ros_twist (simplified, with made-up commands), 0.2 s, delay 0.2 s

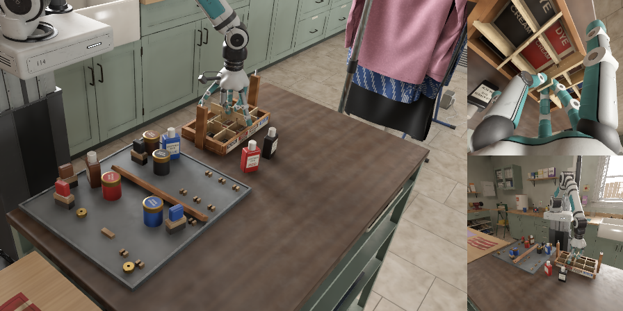R 511 379 960, 0 2 -100, -2 100 2, 2, tips 0 -8 146, 93 -30 144, 6 7 147, -6 7 147, -95 -31 143. Base. Camera 1215 -725 1683, -43 70 -57, 82 57 9

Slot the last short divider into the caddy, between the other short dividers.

twist: {linear: {x: -0.001, y: 0.002, z: -0.051}, angular: {x: 0.00, y: 0.00, z: 0.00}}
gripper: {position: 0.000}
thumb: {thumb_x: 0.000, thumb_y: 0.000, thumb_z: 0.000}
index: {index_x: 0.005, index_y: 0.000, index_z: -0.005}
middle: {middle_x: 0.000, middle_y: 0.000, middle_z: 0.000}
ring: {ring_x: 0.006, ring_y: 0.001, ring_z: -0.003}
little: {little_x: 0.000, little_y: 0.000, little_z: 0.000}
cmd_vel: {linear: {x: 0.000, y: 0.000}, angular: {z: 0.00}}
